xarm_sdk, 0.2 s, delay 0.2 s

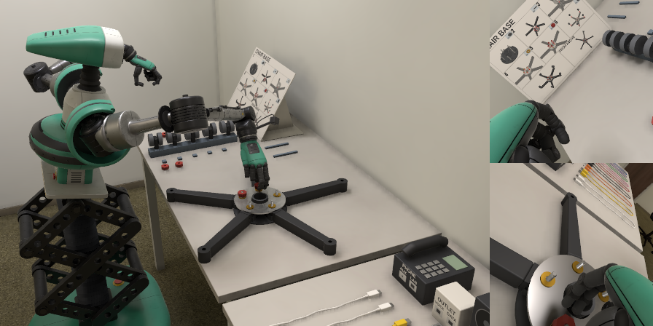R 538 -293 69, 1 1 -100, -8 -100 -1, 35, tips 15 22 125, 24 72 125, 7 72 125, -10 40 66, -22 39 58. L 356 463 182, 1 1 -100, -97 26 -1, 21, tips 17 -22 107, 17 -72 108, 7 -44 75, -9 -40 66, -22 -39 60. Base. Camera -54 -1736 954, 31 83 -46, 93 -37 -3
right.set_servo_cartesian([538.4, -293.0, 69.4, -179.5, -0.6, -4.4])
right.set_gripper_position(313)
right.move_thumb(14.8, 21.6, 124.8)
right.move_index(24.2, 71.9, 125.3)
right.move_middle(6.7, 72.1, 125.0)
right.move_ring(-9.7, 40.4, 65.7)
right.move_little(-21.7, 39.5, 58.4)
left.set_servo_cartesian([356.1, 463.0, 181.9, -179.4, 0.6, -104.8])
left.set_gripper_position(186)
left.move_thumb(17.0, -21.8, 106.8)
left.move_index(16.9, -71.6, 107.9)
left.move_middle(6.6, -44.0, 74.8)
left.move_ring(-9.5, -40.3, 65.7)
left.move_little(-21.6, -39.1, 59.8)
base.move(0.0, 0.0, 0.0)

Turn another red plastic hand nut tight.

right.set_servo_cartesian([539.4, -292.3, 76.0, -180.0, -1.0, 49.1])
right.set_gripper_position(314)
right.move_thumb(14.8, 21.7, 124.8)
right.move_ring(-9.8, 40.2, 65.4)
right.move_little(-20.7, 39.5, 59.4)
left.set_servo_cartesian([356.1, 462.5, 182.1, -179.4, 0.7, -104.9])
left.move_thumb(16.5, -22.4, 107.2)
left.move_index(16.7, -71.0, 107.7)
left.move_middle(6.0, -43.7, 74.5)
left.move_ring(-9.5, -39.6, 65.4)
left.move_little(-21.3, -39.2, 59.2)
